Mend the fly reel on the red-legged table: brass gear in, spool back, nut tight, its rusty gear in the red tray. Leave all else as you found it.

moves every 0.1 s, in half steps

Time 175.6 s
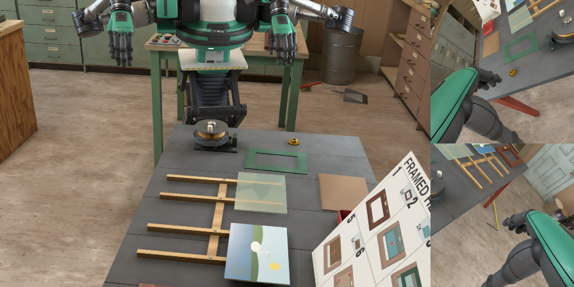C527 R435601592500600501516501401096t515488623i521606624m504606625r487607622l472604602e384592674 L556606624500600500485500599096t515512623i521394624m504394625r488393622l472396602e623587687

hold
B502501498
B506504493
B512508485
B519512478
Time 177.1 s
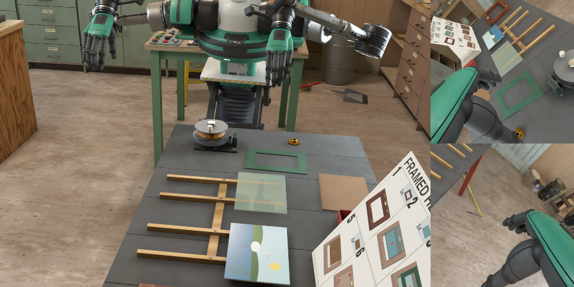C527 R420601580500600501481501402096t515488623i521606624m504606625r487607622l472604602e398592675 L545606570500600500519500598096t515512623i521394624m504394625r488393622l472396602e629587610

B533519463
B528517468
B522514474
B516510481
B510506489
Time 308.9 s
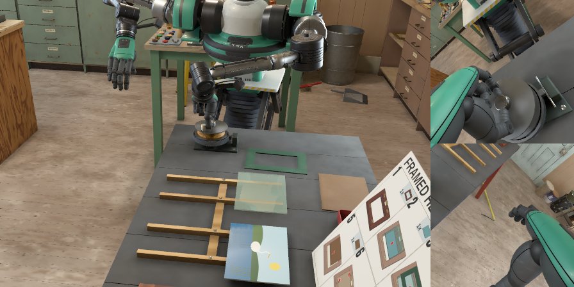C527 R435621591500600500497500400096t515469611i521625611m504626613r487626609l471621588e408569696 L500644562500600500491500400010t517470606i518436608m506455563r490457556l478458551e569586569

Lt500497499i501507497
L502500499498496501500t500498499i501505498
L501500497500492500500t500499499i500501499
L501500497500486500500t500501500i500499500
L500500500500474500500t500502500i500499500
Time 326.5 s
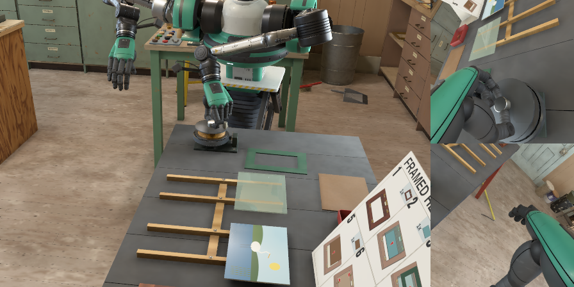C527 R435621591500600500497500400096t515469611i521625611m504626613r487626609l471621588e408568696 L502644562500600500469500595010t518472606i518438607m507456572r490459564l479461558e572569570

L501500497500588500500m500500497r500500497l501499497
L501500497500590500500t502474486i505523486m500500497r500500497l501500497e580484501
L501500497501590502500m500500497r500500497l500500498
L500500496503590501500i505523485m500500497r500500497l500500498e580490510
L500502496502592499500
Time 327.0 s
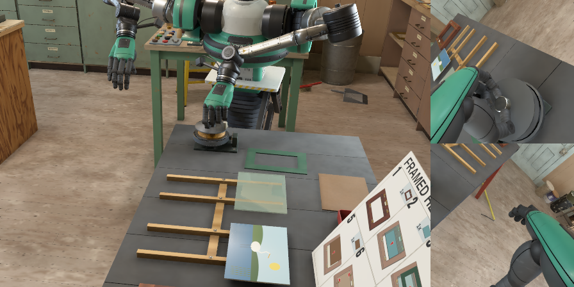C527 R435621591500600500497500400096t515469611i521625611m504626613r487626609l471621588e408568696 L502644561500600501549499587010t519471607i518437608m507456567r490459560l479460554e592565571

L499502498500592500500m500500497r500499497l500499498
L499502498501590502500e552494513
Re500500500 L500504500503588501500m500500497l500499498e527478513
L500502500503572501500i505524484m500499498r499499498
L499502498501556502500
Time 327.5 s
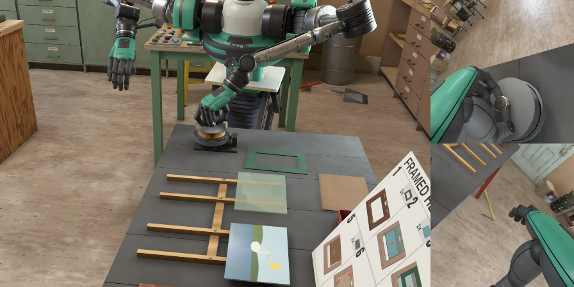C527 R435621591500600500497500400096t515469611i521625611m504626613r487626609l471621588e408568696 L502644561501600500595499530010t519470607i518437608m507455564r490458557l478459552e602563574

L499502498501548502500
L500502500501546502500
L500502500503546501500
L500502500502548499500
L500502500500548500500e491540491
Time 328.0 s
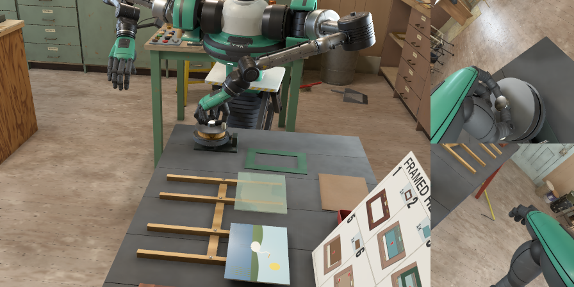C527 R435621591500600500497500400096t515469611i521625611m504626613r487626609l471621588e408568696 L501644561501600500599499486010t519470607i518437608m507455563r490458556l478459551e604571572

L500502500501548502500
L500502500503546501500
L500502500502546499500
L500500500502548499500
L500500500500548500500e466516491
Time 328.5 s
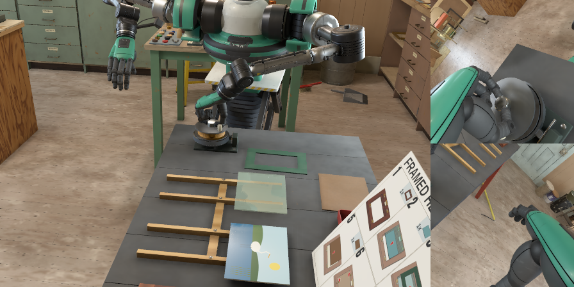C527 R435621591500600500497500400096t515469611i521625611m504626613r487626609l471621588e408568696 L501644561500600500584500446010t520470607i518437608m507455563r490458556l478459551e598580570

L500500500500548500500
L500500500500546500500
L500500500500534500500
L503500501500522500500
L503500501500518500500
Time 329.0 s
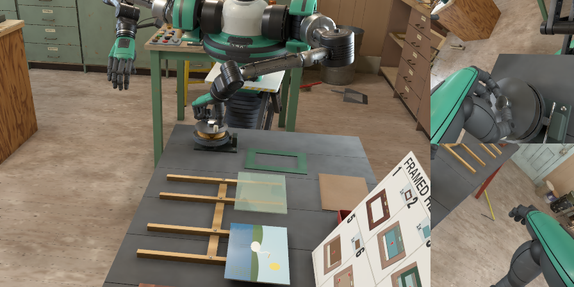C527 R435621591500600500497500400096t515469611i521625611m504626613r487626609l471621588e408568696 L501644561500600500564500423010t521470607i518437608m507455563r490458556l478459551e591583568

L503500501500518500500
L503500501502516499500t497476485m500500499r500499499l500499499
L503502501502516499500e481496499
L502500499500500500500e500500500
hold
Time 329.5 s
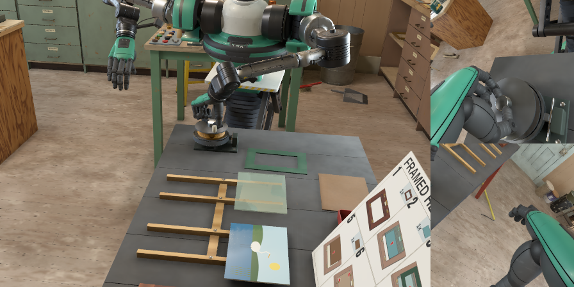C527 R435621591500600500497500400096t515469611i521625611m504626613r487626609l471621588e408568696 L501644561500600500558500419010t522470607i518437608m507455562r490457555l478458550e588583568

hold
Lt496476485i506525482
hold
Lt498478488i505523484
Lt497489495i502512494
Lt500501500i500501500
Li500499500
L500498500t500502500i500499500
Lt500502500i500499500
Lt500504500i500497499
Lt497509501i499490499m500501505r500502504l501502504
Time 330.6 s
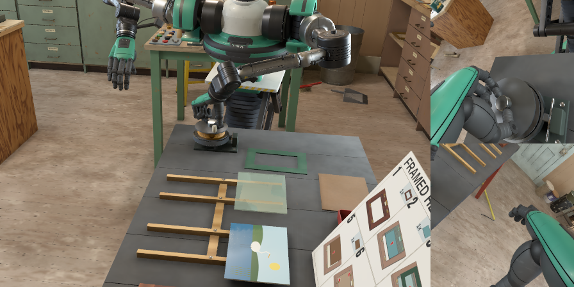C527 R435621591500600500497500400096t515469611i521625611m504626613r487626609l471621588e408568696 L501644561500600500558500419015t522473607i517433609m507455562r490457555l478458550e588583568

Lt496508501i499491499m500501506r500501504l500501503
Lt495505499i499495499m500500507r500502507l501502505
Lm500500506r500501504l500501503
Lt498500499m500500505r500500502
Lr500500502l500500502
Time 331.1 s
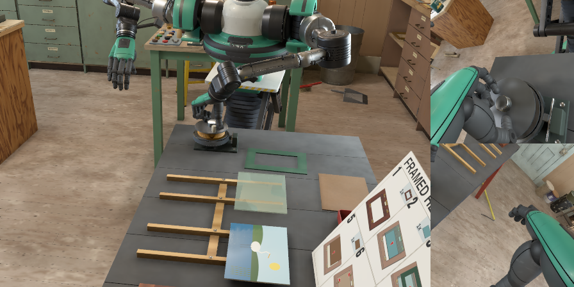C527 R435621591500600500497500400096t515469611i521625611m504626613r487626609l471621588e408568696 L501644561500600500558500419026t517481607i516425607m507456572r490460562l478461556e588583568

L500484500m499500502
L500462500r500500502l501500502
L504444500m500500501r500500502l501500502
L512438501500498500500r500500502
L525446500500476500500e548466509
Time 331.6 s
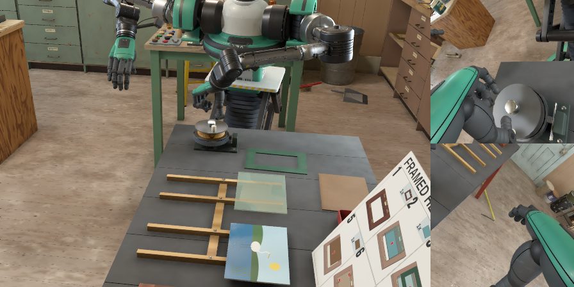C527 R435621591500600500497500400096t515469611i521625611m504626613r487626609l471621588e408568696 L502634561500600500559500419026t516481607i516425607m506456574r490460565l479461559e590580568

L541458501500448500500
L556466502500428500500
L567472503500420500500
L571472501500416500500e616472556
L572472500500416500500e604470565
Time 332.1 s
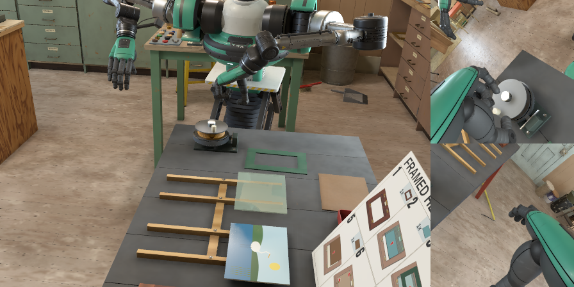C527 R436621591500600500497500400096t515469611i521625611m504626613r487626609l471621588e408568696 L517625561500600499595500470026t516481607i516425607m506456574r490460566l479461559e618572578

L572472503500416500500e592480571
L572472503502416499500e583490571
L569474502502418499500
L565474499499422498500
L552480500499438498500
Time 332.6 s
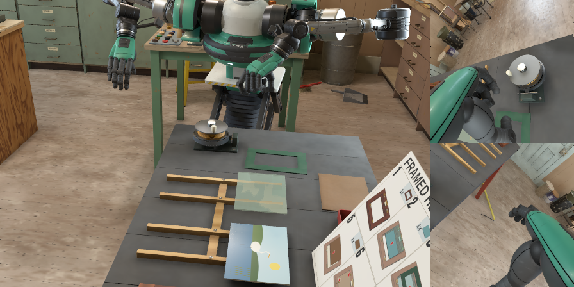C527 R435621591500600500497500400096t515469611i521625611m504626613r487626609l471621588e408568696 L536617562499600500590501544026t516481607i516425607m506456574r490460566l479461559e639570596

L533486498501458497500
L517494498501478497500
hold
hold
hold
